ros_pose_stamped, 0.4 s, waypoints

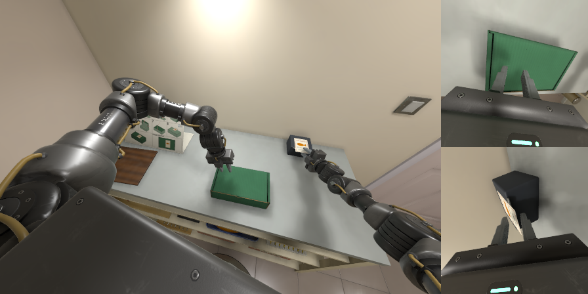R 811 -177 941, 83 42 -36, -37 -6 -93, 26. L 488 173 989, 10 -26 -96, 19 -94 27, 30. Base. Camera 122 33 1573, 61 28 -74, 42 -91 0
right_pose: {position: {x: 0.8110, y: -0.1767, z: 0.9408}, orientation: {x: -0.677, y: 0.470, z: -0.269, w: 0.499}}
right_gripper: {position: 0.0260}
left_pose: {position: {x: 0.4885, y: 0.1726, z: 0.9892}, orientation: {x: 0.985, y: 0.100, z: 0.039, w: 0.135}}
left_gripper: {position: 0.0305}
base: {forward: 0.0000, left: 0.0000, turn_left: 0.000}

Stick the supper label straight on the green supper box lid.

right_pose: {position: {x: 0.8112, y: -0.1767, z: 0.9406}, orientation: {x: -0.677, y: 0.470, z: -0.269, w: 0.498}}
right_gripper: {position: 0.0000}
left_pose: {position: {x: 0.4887, y: 0.1727, z: 0.9890}, orientation: {x: 0.985, y: 0.100, z: 0.039, w: 0.135}}
base: {forward: 0.0001, left: 0.0000, turn_left: 0.000}
